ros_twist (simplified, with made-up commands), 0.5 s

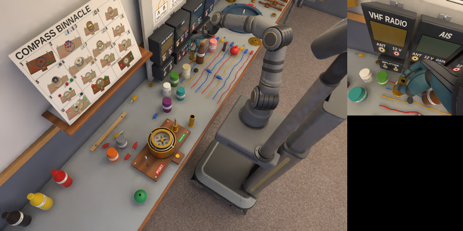R 497 -104 211, -10 50 -86, 95 -22 -24, 14, tips 13 26 104, 19 51 105, 5 53 105. Base. Camera 66 742 1069, 29 -45 -85, -83 -56 1

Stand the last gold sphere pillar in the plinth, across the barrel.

twist: {linear: {x: -0.035, y: 0.262, z: -0.028}, angular: {x: -0.02, y: 0.01, z: 0.92}}
gripper: {position: 0.000}
thumb: {thumb_x: 0.000, thumb_y: 0.000, thumb_z: 0.000}
index: {index_x: 0.000, index_y: 0.000, index_z: 0.000}
middle: {middle_x: 0.000, middle_y: 0.000, middle_z: 0.000}
cmd_vel: {linear: {x: 0.000, y: 0.000}, angular: {z: 0.000}}
